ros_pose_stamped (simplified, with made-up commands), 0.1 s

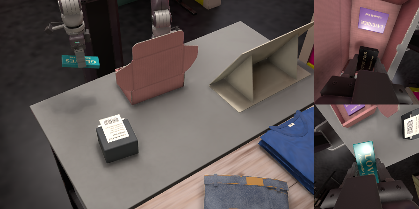R 458 -257 214, 0 0 -100, 97 -25 0, 54. L 495 59 89, -1 0 -100, -100 0 1, 49. Base. Camera 1527 -491 1029, -63 32 -71, 47 89 -1
right_pose: {position: {x: 0.4584, y: -0.2566, z: 0.2137}, orientation: {x: 0.791, y: 0.611, z: 0.002, w: 0.001}}
right_gripper: {position: 0.0539}
left_pose: {position: {x: 0.4949, y: 0.0591, z: 0.0891}, orientation: {x: 0.708, y: -0.707, z: -0.004, w: 0.004}}
left_gripper: {position: 0.0491}
base: {forward: 0.0000, left: 0.0000, turn_left: 0.000}

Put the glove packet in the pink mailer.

right_pose: {position: {x: 0.4594, y: -0.2566, z: 0.2135}, orientation: {x: 0.791, y: 0.611, z: 0.002, w: 0.001}}
right_gripper: {position: 0.0518}
left_pose: {position: {x: 0.4957, y: 0.0598, z: 0.0468}, orientation: {x: 0.708, y: -0.707, z: -0.003, w: 0.003}}
left_gripper: {position: 0.0467}
base: {forward: 0.0001, left: 0.0000, turn_left: 0.000}
